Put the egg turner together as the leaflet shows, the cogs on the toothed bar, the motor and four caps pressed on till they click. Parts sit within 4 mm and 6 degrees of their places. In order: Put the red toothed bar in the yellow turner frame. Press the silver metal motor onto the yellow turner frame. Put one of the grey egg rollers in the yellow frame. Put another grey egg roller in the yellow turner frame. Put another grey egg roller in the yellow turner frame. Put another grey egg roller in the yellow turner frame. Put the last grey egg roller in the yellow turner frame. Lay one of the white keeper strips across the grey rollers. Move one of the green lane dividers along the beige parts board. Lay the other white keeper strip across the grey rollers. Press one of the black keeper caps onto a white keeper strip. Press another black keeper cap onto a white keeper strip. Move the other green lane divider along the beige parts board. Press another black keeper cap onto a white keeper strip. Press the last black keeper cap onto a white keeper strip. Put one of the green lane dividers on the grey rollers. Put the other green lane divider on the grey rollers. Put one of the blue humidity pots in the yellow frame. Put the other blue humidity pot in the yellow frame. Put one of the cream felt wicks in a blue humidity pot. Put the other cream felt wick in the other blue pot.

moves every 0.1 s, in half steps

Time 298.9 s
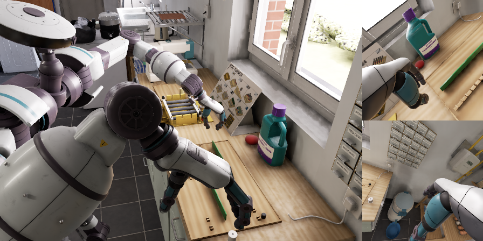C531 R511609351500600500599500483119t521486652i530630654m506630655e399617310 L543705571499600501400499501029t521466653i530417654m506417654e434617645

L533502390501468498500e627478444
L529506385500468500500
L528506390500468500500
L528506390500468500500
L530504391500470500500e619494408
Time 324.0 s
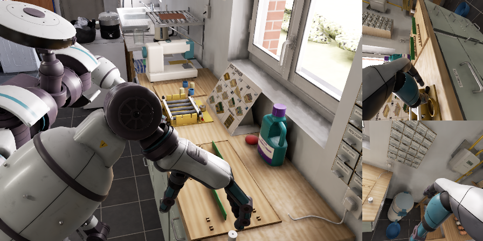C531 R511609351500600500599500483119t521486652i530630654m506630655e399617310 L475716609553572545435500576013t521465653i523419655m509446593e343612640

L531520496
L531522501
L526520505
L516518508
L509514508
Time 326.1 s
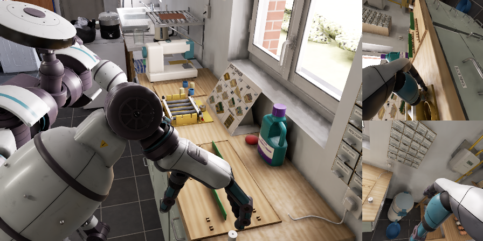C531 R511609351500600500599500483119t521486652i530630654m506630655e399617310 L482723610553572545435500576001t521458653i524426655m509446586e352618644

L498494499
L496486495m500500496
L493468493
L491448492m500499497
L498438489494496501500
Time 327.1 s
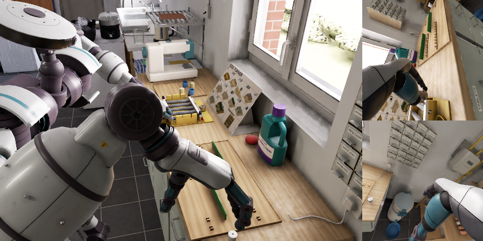C531 R511609351500600500599500483119t521486652i530630654m506630655e399617310 L485709601544583536425512565002t521458653i524427655m509445579e355608645

L523502465469480504500
L524500463469480504500
L523502465468480505500
L524502466468482505500
L523502467468482505500
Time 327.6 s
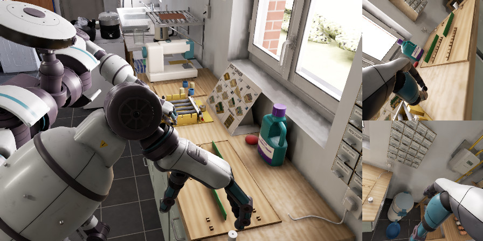C531 R511609351500600500599500483119t521486652i530630654m506630655e399617310 L491710591535592518414524545002t521458653i524427655m509445579e362615647

L523502467469480504500e517540504
L522502466469480504500e518542502
L522504466468480505500e521542501
L522504466468480505500e521540501
L523504465470480507500e521544501
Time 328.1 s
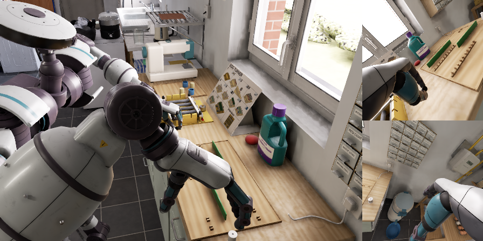C531 R511609351500600500599500483119t521486652i530630654m506630655e399617310 L496711582529596497406529520002t521458653i524427655m509445579e367625648

L522504466471480505500e520544499
L522506466469480504500e519538500
L522504466468480505500e517540499
L522504466468482505500t503487496m500499499e523536498
L522504466468482505500e527526503
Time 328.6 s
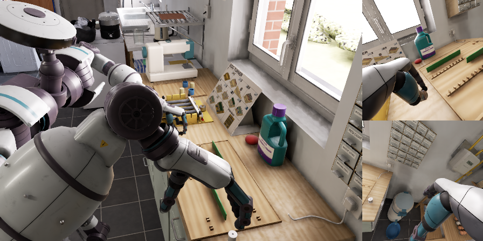C531 R511609351501600500599500483119t521486652i530630654m506630655e399617310 L502712572526593475404526495002t521458653i524427655m509445579e372636648

L520506465469480504500e532516502
L522504466469480504500e537512502
L519508467468480505500e534512503
L522506466468480505500e544502505
L522504466469480504500e563476510
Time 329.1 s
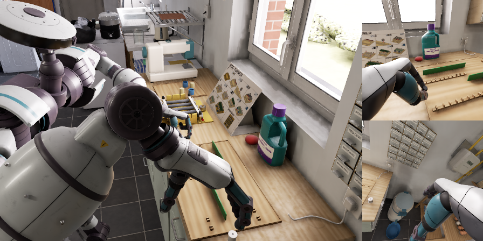C531 R511609351501600500599499483119t521486652i530630654m506630655e399617310 L508713562529584454406517471002t522458653i524426655m509444579e382638649

L520510465470480507500e584454514
L519508463470480507500e592450509
L520512465471480505500e592456505
L517516470475484503500e593456500
L509530479481488504500e579470496
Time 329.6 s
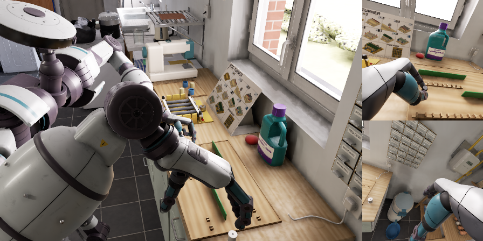C531 R511610351500600500599500483119t521486652i530630654m506630655e399617310 L513716553534572439412503453002t522458653i524426655m509444579e405627651

L507524490
L502518497
L497512501
hold
hold
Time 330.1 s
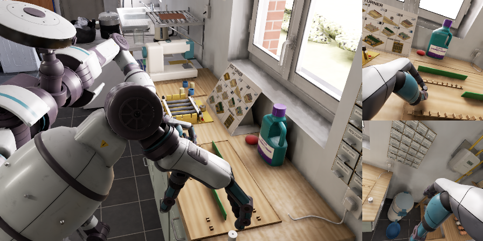C531 R511609351500600500599500483119t521486652i530630654m506630655e399617310 L513719552536569437413500451002t522458653i524426655m509444579e412625650

L500500500
hold
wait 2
L500502500
L500506500502500501500
L498508499
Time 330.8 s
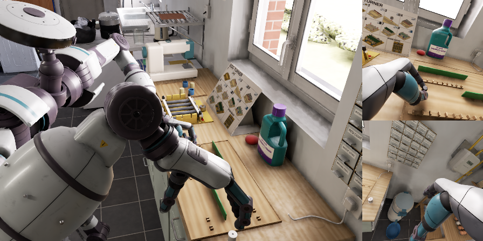C531 R511609351500600500599500483119t521486652i530630654m506630655e399617310 L513720552535570438413500451002t522458653i524426655m509444579e413624650

L498510499502500501500
L498510499502500501500
L500512500
L500512500
L500512500
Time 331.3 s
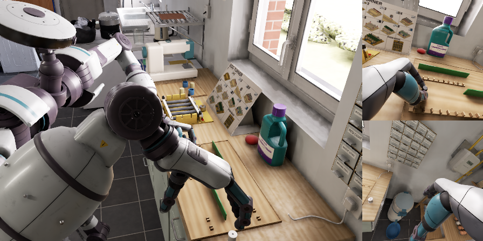C531 R511609351500600500599500483119t521486652i530630654m506630655e399617310 L513723552535571438413500451002t522458653i524426655m509444579e417624650

L500510500
L500498500
Lt498488496
hold
hold
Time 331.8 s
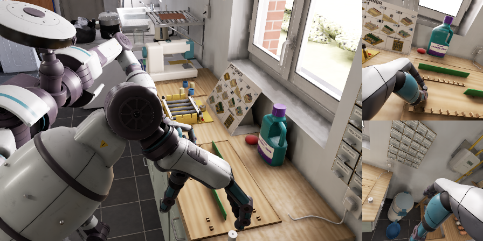C531 R511609351500600500599500483119t521486652i530630654m506630655e399617310 L513723552535571438413500451002t522458653i524426655m509444579e417623650

hold
hold
hold
Lt501491498i501509497
Lt500497499i500503499
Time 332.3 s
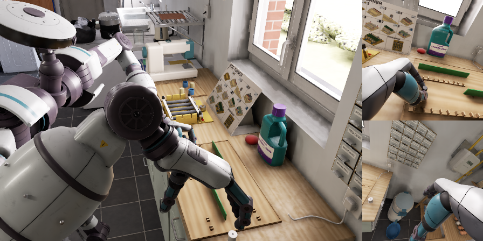C531 R511609351500600500599500483119t521486652i530630654m506630655e399617310 L513723552535571439413500451002t522458653i524426655m509444579e417623650

Lt500501500i500499500
hold
Lt500501500
Lt500501500i500499500
Lt500503500i500497500
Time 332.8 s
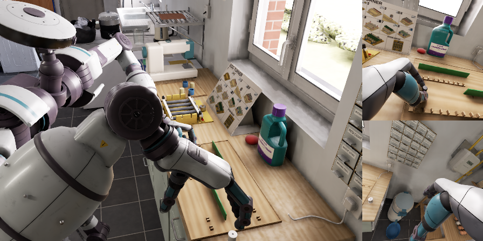C531 R511609351500600500599500483119t521486652i530630654m506630655e399617310 L513723552535571438413500451005t522460653i524423655m509444579e417623650

Lt500508500i499493500m500502503
Lt499510500i498493500m500501504
Lt499510500i499495500m500500507
Lt499507500m500500508
Lm500500505
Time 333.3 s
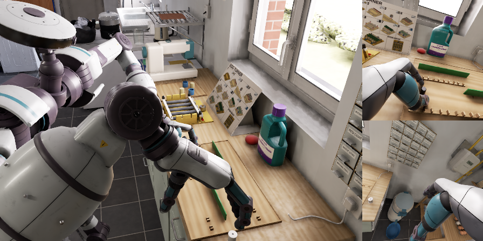C531 R511609351500600500599500483119t521486652i530630654m506630655e399617310 L513723552535571438413500451019t522471653i523416655m509445587e417623650

Lm500500503
Lt499501501m500500503
hold
Lt499500501m500500503
Lt499499501m500500502
L500500500t499499500m500500502
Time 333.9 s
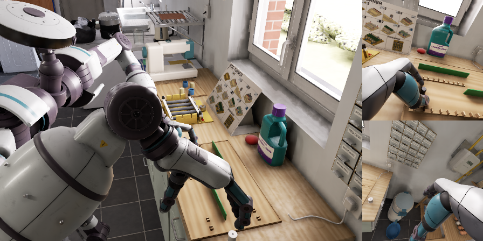C531 R511609351500600500599500483119t521486652i530630654m506630655e399617310 L513723552535571438413500451019t522470654i523416655m509446592e416624650

L498494503t499499500
L493486510e472500506
L489470517t500498500e450498508
L488458518e440496509
L491460513e452494507
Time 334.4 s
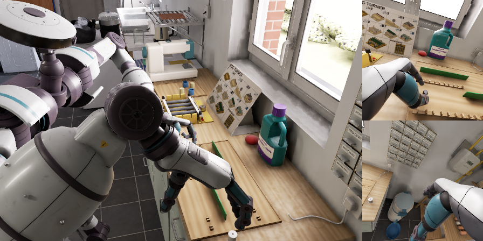C531 R511609351500600500599500483119t521486652i530630654m506630655e399617310 L511716555535571439413500451017t521468654i523416655m509446593e407623651

L497472505e473494504
L502486501e491496503
Le496498502
hold
hold
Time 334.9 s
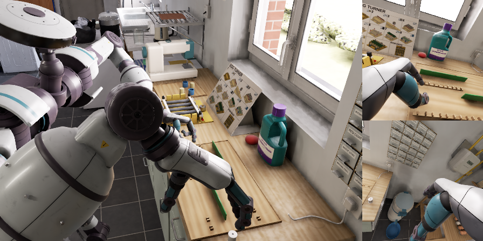C531 R511610351500600500599500483119t521486652i530630654m506630655e399617310 L511713555535571439413500451017t521468654i523416655m509446593e403622651

hold
Lt500505501i500493501m499500505
Lt500518502i500482502m499498523
Lt500532501i500465500m497473550
Lt500537498i506464498m496434554
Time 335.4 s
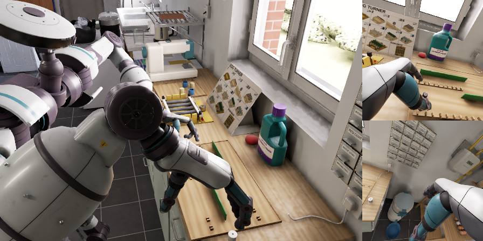C531 R511609351500600500599500483119t521486652i530630654m506630655e399617310 L511713555535571438413500451060t521492656i523389657m506433633e403622651

Lt500529496i507477497m498436535
Li506488497m500457510
Li502496499m501479500
hold
L500498500t500499501i500499500m500503500
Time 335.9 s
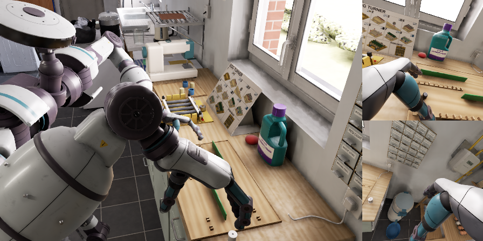C531 R511609351500600500599500483119t521486652i530630654m506630655e399617310 L511713555535571439413500451119t521514652i530372654m506371655e403622651

L501494498502498501500t500495501i500505500m500511499
L500488496502496504500t500492502i500509501m500511500
L500488493506490509500t501489501i500509500m500509500
L501494491509486513500t501489501i500509500m500509501e542490498
L503498488512482515500i500510500m500511500e555492495
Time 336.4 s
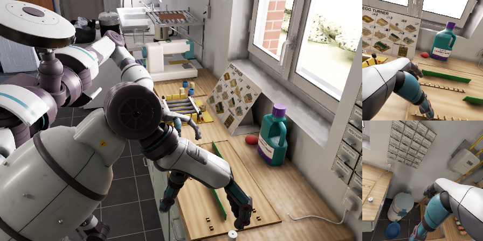C531 R511609351501600500599500483119t521486652i530630654m506630655e399616310 L511711554535575444417497444092t522499655i529386655m506388655e407621651

L503500485514482516500t500496499i500510500m500511500
L503500488514482516500t499498498i500511500m500511500
L503496488514482516500t500495499i500510500m500511500
L501498487514482516500t500492500i500510500m500511500
L503498485514482516500t500490500i500510500m500511500
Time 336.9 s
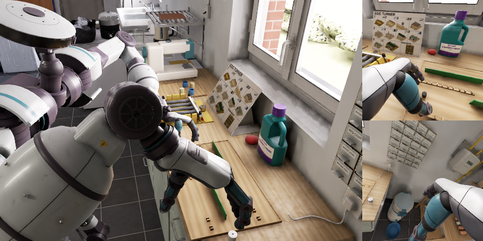C531 R511609351500600500599500483119t521486652i530630654m506630655e399617310 L511711552532585459428493431067t522492653i529402655m506406655e422621649

L504498486514482516500t500489500i500511500m500511500
L506498487514482516500t500489500i500511500m500506500
L505498489514482516500t500489500i500506500m500506500
L503498488512482518500t500489500i500506500
L503498488514482516500t500489500i500504500
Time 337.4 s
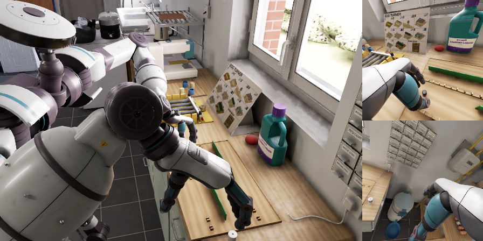C531 R511609351500600500599500483119t521486652i530630654m506630655e399617310 L512711549524593472441492420039t522475654i529415655m506417655e441621642

L504498486514482516500t500499500i500502500
L506498487514482516500t500497499i500505499m500502499
L506498487514482516500t500498500i500501500m500500499
L506500487514482516500t500494500
L504500486512482518500t500499500
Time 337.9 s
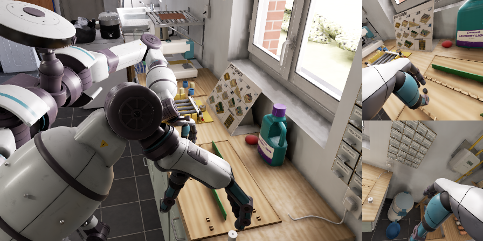C531 R511609351500600500599500483119t521486652i530630654m506630655e399617310 L513711547515598486456494411031t522469653i529418655m506417654e459620633

L506498487512482518500t500495499i500503499m500502500
L505498489514482516500t500498500i500499500m500500501
L505498489514482516500i500499500e563486450
L505500489514482516500e559482453
L505504492510486511500
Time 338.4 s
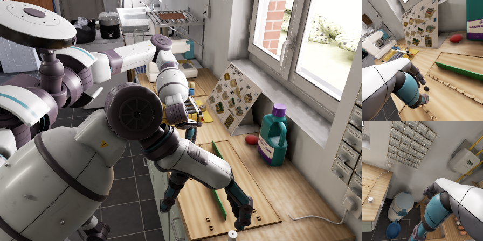C531 R511609351500600500599500483119t521486652i530630654m506630655e399617310 L513710544503600498471499404029t522467653i529417655m506417655e474618622

L503506495507492507500
hold
L500502500
hold
hold
hold
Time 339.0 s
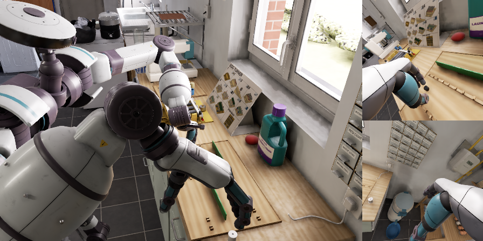C531 R511609351500600500599500483119t521486652i530630654m506630655e399617310 L513711544501600500473500404029t522467653i529417655m506417655e477618619

hold
hold
hold
L503508509
L506516516
L509530523499498502500
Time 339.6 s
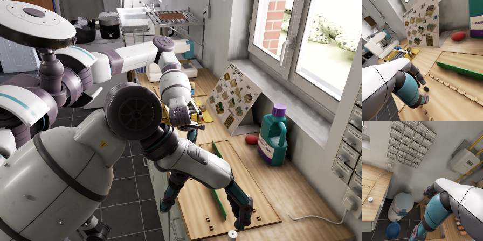C531 R511609351500600500599500483119t521486652i530630654m506630655e399617310 L514713545500600500473500404029t522467653i529417655m506417655e477619619

L511536524
L508536517
L503526507
L500514500
hold
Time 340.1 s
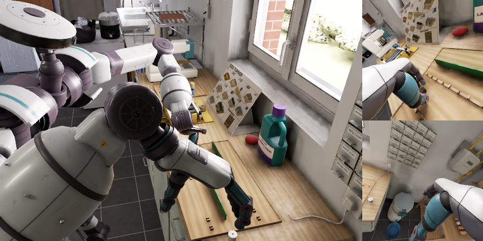C531 R511609351500600500599500483119t521486652i530630654m506630655e399617310 L515720549500600500474500404029t522467653i529417655m506417655e475622620

hold
L500500500
hold
L500504500
L500504500
L500506500
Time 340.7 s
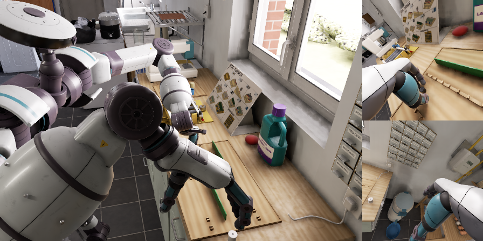C531 R511609351500600500599500483119t521486652i530630654m506630655e399617310 L515721549500600500474500404029t522467653i529417655m506417655e475622620

L500506500
L500508500e504496498
L500510500
L500510500
L500500500
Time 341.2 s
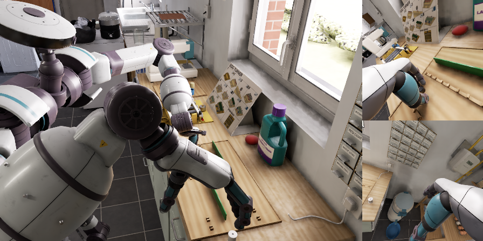C531 R511609351501600500599500483119t521486652i530630654m506630655e399617310 L515722549500600500474500404029t522466653i529417655m506417655e476622620

hold
Li501500500
hold
hold
hold
L500500500500502500500
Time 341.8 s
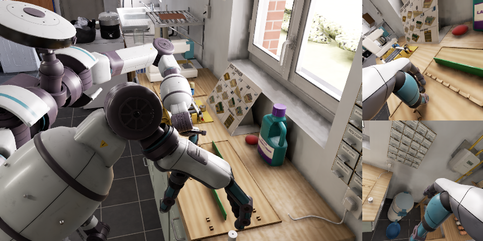C531 R511609351500600500599500483119t521486652i530630654m506630655e399617310 L515722549500600500474500404029t522466653i530417655m506417655e476622620

L499498502t500498500i499502500m500502500
Lt500495500i499505500m500506500
Li500505500
Lt500495500i500506500m500506500
Lt500496500i500506500m500506500
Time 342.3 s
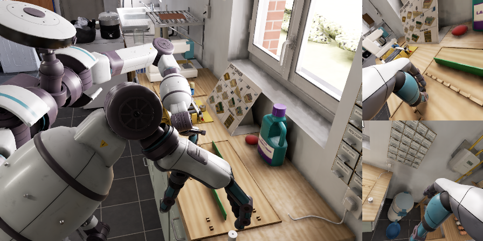C531 R511609351500600500599500483119t521486652i530630654m506630655e399617310 L515722549500600500473500404018t522462653i530423655m506423655e476622620

Lt500496500i500506500m500506500
Lt499496500i500506500m500506500
Lt499495500i500506500m500506500
Lt500498499i500502499m500502499
Lt501493498i500504498m501502498
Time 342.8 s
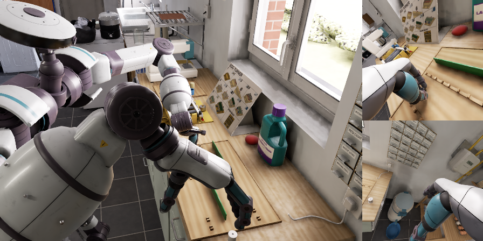C531 R511609351500600500599500483119t521486652i530630654m506630655e399617310 L515722549500600500473500404009t521459654i530430655m505430656e476622620

Lt501488496i500506497m501503497
Lt501486496i500507498
Lt501486496i499508498m500505498
Lt501487496
Lt500492498i499505498m500504499
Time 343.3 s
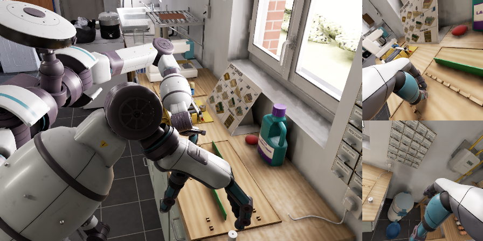C531 R511609351500600500599500483119t521486652i530630654m506630655e399617310 L515722549500600500473500404006t522457653i530430655m506429654e476622620

L500498500
L500490500
L500478500
L497458505
L493444515500498500500
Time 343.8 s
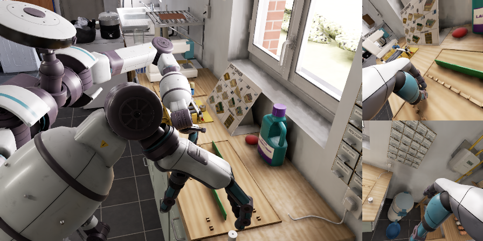C531 R511609351500600500599500483119t521486652i530630654m506630655e399617310 L515717549500600500473500404007t522457653i529430654m506430655e474620622

L483448544500492500500e452478541
L472460573500488500500t501489497i500506498e428482556
L464474593500486500500t501488496i500507498m500505498e407492566
L463482598500486500500t501490497i500506498m500504498e398500565
L460486598502486501500e397500560
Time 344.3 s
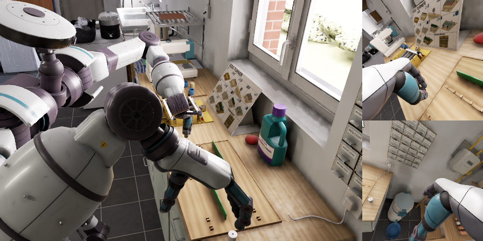C531 R511609351500600501599500483119t521486652i530630654m506630655e399617310 L508708567500600499482499402006t522457653i530430655m505430655e455617636

L463484598502486501500t500492497i500505498
L463484595500484500500
L463482595500484500500
L461484597502486501500
L463484598503486499500
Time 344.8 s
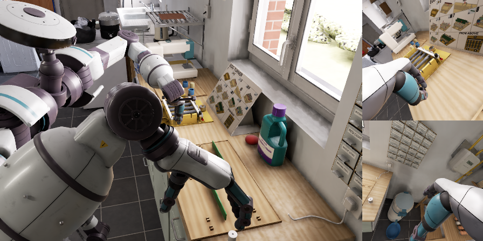C531 R511609351501600501599500483119t521486652i530630654m506630655e399617310 L498703592500600499495499400007t522457653i530430654m505430654e425619648

L463484598501484498500
L464488593500484500500
L470502576502488501500e421514511
L479518555502492501500t501490498
L490526530
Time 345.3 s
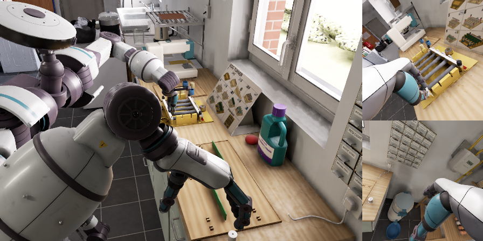C531 R511610351500600500599500483119t521486652i530630654m506630655e399617310 L489703613500600499507499400007t522457653i530430654m505430654e403622651

L499524509t500491498
L501516498501500498500t500491497
hold
hold
Lt500491498
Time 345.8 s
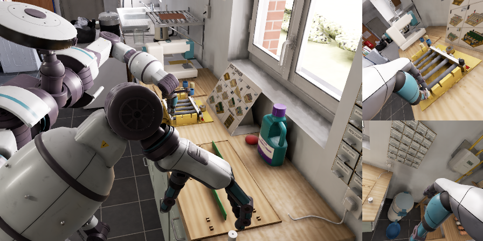C531 R511609351500600500599500483119t521486652i530630654m506630655e400617310 L489706615500600500507500400007t522457653i530430654m505430654e402622652

hold
hold
hold
hold
hold
L501502498499500502500t501487496i499508497m501505498
